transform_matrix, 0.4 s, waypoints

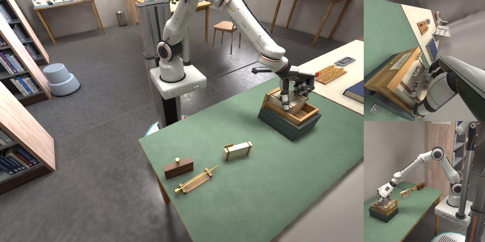R 621 425 948, 53 8 -85, -12 99 2, 84, tips 21 -5 177, 21 136 178, 9 64 89, -15 61 80, -31 60 72. Base. Camera 1010 -312 1492, -67 25 -70, 40 91 -6
matrix: -0.841 -0.121 0.527 0.621 -0.094 0.993 0.078 0.425 -0.533 0.016 -0.846 0.948; gripper: 0.084; thumb: 0.021 -0.005 0.177; index: 0.021 0.136 0.178; middle: 0.009 0.064 0.089; ring: -0.015 0.061 0.080; little: -0.031 0.060 0.072
base: 0.000 0.000 0.000

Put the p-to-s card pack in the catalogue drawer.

matrix: -0.841 -0.120 0.528 0.621 -0.093 0.993 0.077 0.425 -0.533 0.016 -0.846 0.947; gripper: 0.094; thumb: 0.021 -0.013 0.176; index: 0.021 0.147 0.176; middle: 0.009 0.063 0.094; ring: -0.015 0.060 0.082; little: -0.031 0.059 0.075
